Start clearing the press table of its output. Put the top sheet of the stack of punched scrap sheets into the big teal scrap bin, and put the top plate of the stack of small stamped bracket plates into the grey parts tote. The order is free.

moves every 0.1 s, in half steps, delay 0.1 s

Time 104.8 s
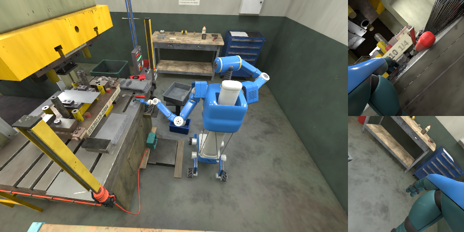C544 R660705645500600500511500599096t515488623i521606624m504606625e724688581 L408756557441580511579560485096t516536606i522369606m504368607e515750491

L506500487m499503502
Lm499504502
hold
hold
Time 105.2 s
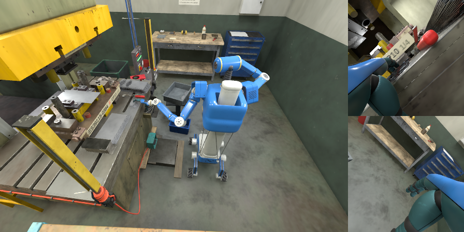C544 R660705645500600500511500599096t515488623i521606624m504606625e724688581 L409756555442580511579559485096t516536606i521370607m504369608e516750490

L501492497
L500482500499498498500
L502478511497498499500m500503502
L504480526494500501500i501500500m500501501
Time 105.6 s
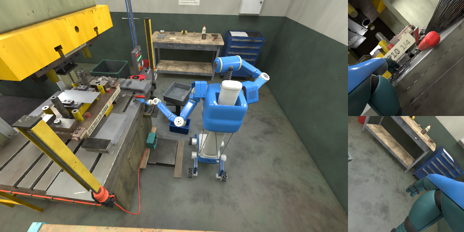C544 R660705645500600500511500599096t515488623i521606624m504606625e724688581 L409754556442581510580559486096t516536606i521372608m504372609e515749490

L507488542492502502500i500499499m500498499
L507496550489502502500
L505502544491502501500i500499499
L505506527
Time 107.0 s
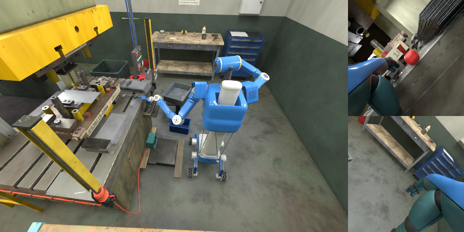C544 R660705645500600500511500599096t515488623i521606624m504606625e724688581 L410754566441580505578559481096t516536606i521371607m504370608e511751497

L501498497
L500502496
L499504494
L499504494
hold
L500498493
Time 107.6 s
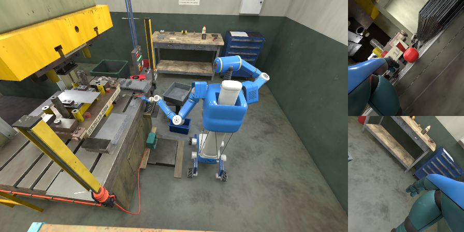C544 R660705645500600500511500599096t515488623i521606624m504606625e724688581 L409755565441580505578559481096t516536606i521371607m504370608e511751497

L501498490
L500498488
L502498487
L501498486e501492486
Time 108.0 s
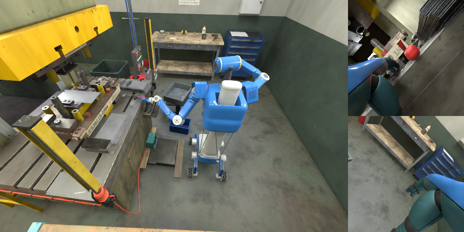C544 R660705645500600500511500599096t515488623i521606624m504606625e724688581 L409755564441580505578559481096t516536606i521370607m504370608e512751496

L501498483
L501498483i500500501
L503498482
L502498485
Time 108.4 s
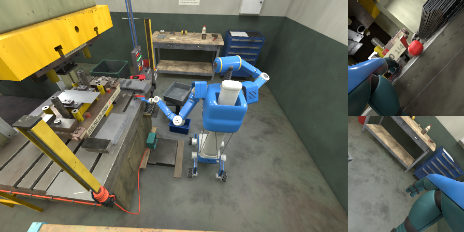C544 R660705645500600500511500599096t515488623i521606624m504606625e724688581 L409755561441580505578559481096t516536606i521370606m504370608e512750494

L501498490m501500500
L501498495i500502501
hold
Li499502501
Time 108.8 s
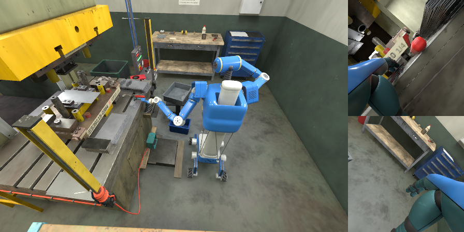C544 R660705645500600500511500599096t515488623i521606624m504606625e724688581 L410755559441580505578559481096t516536606i521370607m505369608e513750492

hold
L502496499
L501490502
L501486509
L501486518
L502492527
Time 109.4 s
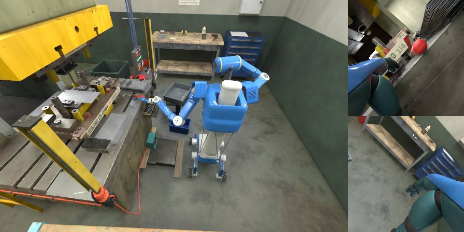C544 R660705645500600500511500599096t515488623i521606624m504606625e724688581 L410754560441580505578559481096t516536606i521371608m505369608e513749493

L502496529i501499499
L500500523
L500502512
L499506503
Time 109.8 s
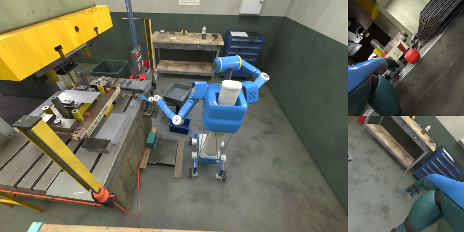C544 R660705645500600500511500599096t515488623i521606624m504606625e724688581 L410754566441580505579559481096t516536606i521370607m505369608e511751497

L501506497
hold
L501500495m499500500
L502498492
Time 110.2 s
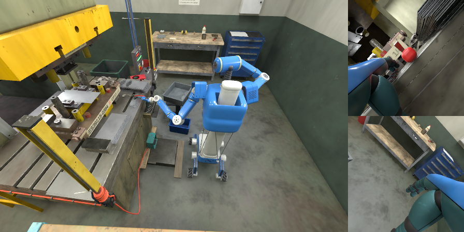C544 R660705645500600500511500599096t515488623i521606624m504606625e724688581 L409756566441580505578559481096t516536606i521370607m505369608e511751497

L500498488m499501501
L500498488
L500498488
L502498487
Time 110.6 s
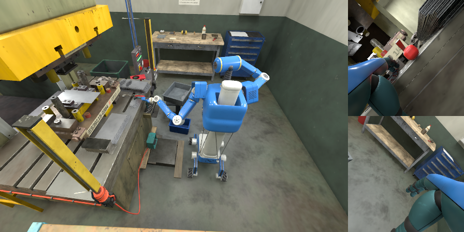C544 R660705645500600500511500599096t515488623i521606624m504606625e724688581 L409756564441580505578559480096t516536606i522370606m504369608e512751496

L502500487
L501500486m500502501
L502500485i499501501
L501500483
